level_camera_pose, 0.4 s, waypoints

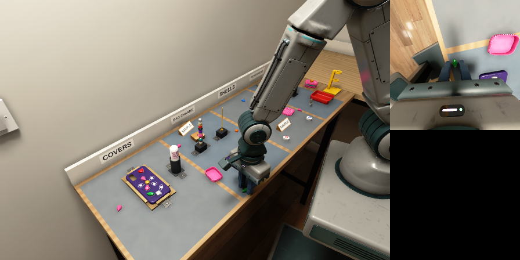R 132 593 487, 0 100 0, -60 0 80, 22. Base. Camera 611, -2 61 79, 100 4 0
R533648372500600500440500580022 B500500500

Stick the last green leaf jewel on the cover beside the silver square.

R533649372
